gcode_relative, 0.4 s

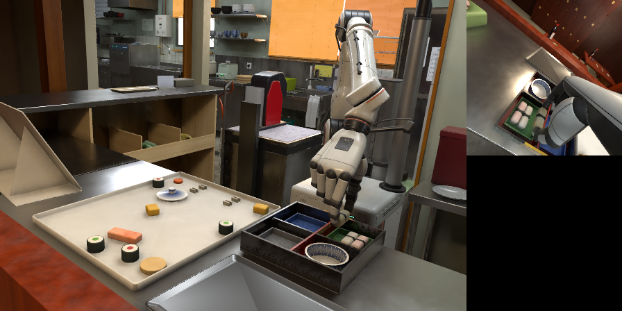R 447 189 1023, -7 0 -100, 100 1 -7, 34, tips 22 28 177, 21 104 178, 9 62 95, -14 59 84, -31 58 76. Base. Camera 1295 524 1407, -75 -60 -28, -64 77 5

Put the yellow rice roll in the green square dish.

G91 G1 X1.3 Y-1.1 Z-0.8 A0.0 B0.0 C0.0 S19.5
